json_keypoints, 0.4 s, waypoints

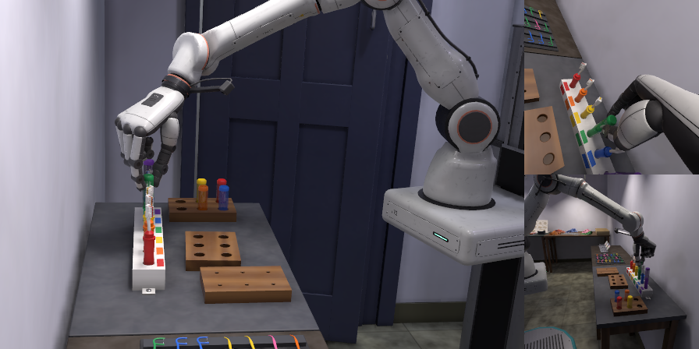R 719 -195 153, 4 1 -100, 92 39 4, 4, tips 21 50 175, 22 87 178, 9 64 90, -15 61 80, -31 59 73. Base. Camera 1148 1167 588, -43 -86 -28, -90 44 6
{"arm": {"points": [714.6, -196.5, 272.8, 708.4, -200.1, 152.5, 730.3, -190.9, 153.4], "thumb": [20.6, 50.4, 174.8], "index": [22.4, 86.6, 178.1], "middle": [9.1, 64.4, 89.8], "ring": [-14.6, 61.0, 80.0], "little": [-31.5, 59.3, 72.6]}, "base": [0.0, 0.0, 0.000]}

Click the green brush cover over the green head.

{"arm": {"points": [712.3, -195.6, 257.1, 706.7, -198.5, 136.8, 725.1, -190.7, 137.4], "thumb": [27.8, 99.0, 150.2], "index": [33.3, 30.7, 147.0], "middle": [9.0, 64.3, 89.6], "ring": [-15.0, 60.8, 80.5], "little": [-30.9, 59.7, 72.3]}, "base": [-0.2, -0.2, 0.000]}
